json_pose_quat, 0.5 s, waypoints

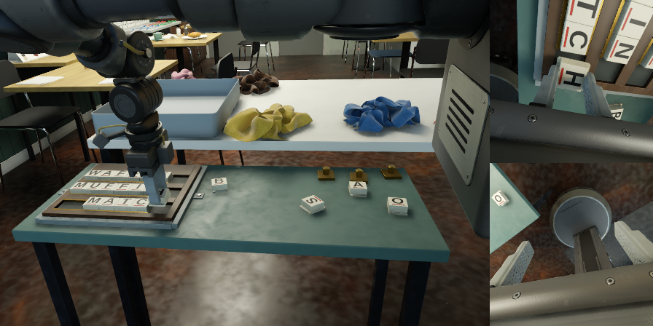R 322 -78 330, 0 0 -100, -26 -96 0, 110. L 325 636 59, 12 1 -99, 99 11 12, 33. Base. Camera -294 274 437, 87 24 -42, 25 -97 -5
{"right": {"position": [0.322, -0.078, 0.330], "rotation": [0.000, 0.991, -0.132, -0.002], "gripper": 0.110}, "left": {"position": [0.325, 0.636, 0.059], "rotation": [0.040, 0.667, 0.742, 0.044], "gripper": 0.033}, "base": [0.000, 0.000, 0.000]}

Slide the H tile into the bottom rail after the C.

{"left": {"position": [0.323, 0.636, 0.041], "gripper": 0.023}}
